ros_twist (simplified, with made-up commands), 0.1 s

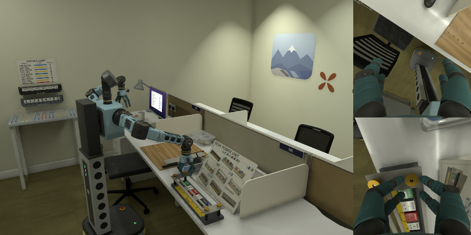R 308 -585 840, -1 1 -100, 94 -35 -1, 31, tips 19 -24 131, 19 23 131, -19 23 131, -19 -23 131. L 310 321 1126, 0 1 -100, 34 -94 -1, 112, tips 19 66 131, 19 -66 131, -19 -66 131, -19 66 131. Base. Camera -634 -1800 1672, 56 78 -28, 81 -59 -2

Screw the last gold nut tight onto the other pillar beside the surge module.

right_twist: {linear: {x: 0.038, y: 0.010, z: 0.000}, angular: {x: 0.04, y: -0.02, z: 2.18}}
right_gripper: {position: 0.031}
right_thumb: {thumb_x: 0.000, thumb_y: 0.000, thumb_z: 0.000}
right_index: {index_x: 0.000, index_y: 0.000, index_z: 0.000}
right_middle: {middle_x: 0.000, middle_y: 0.000, middle_z: 0.000}
right_ring: {ring_x: 0.000, ring_y: 0.000, ring_z: 0.000}
left_twist: {linear: {x: 0.000, y: 0.000, z: 0.000}, angular: {x: 0.00, y: 0.00, z: 0.00}}
left_gripper: {position: 0.112}
left_thumb: {thumb_x: 0.000, thumb_y: 0.000, thumb_z: 0.000}
left_index: {index_x: 0.000, index_y: 0.000, index_z: 0.000}
left_middle: {middle_x: 0.000, middle_y: 0.000, middle_z: 0.000}
left_ring: {ring_x: 0.000, ring_y: 0.000, ring_z: 0.000}
cmd_vel: {linear: {x: 0.000, y: 0.000}, angular: {z: 0.00}}
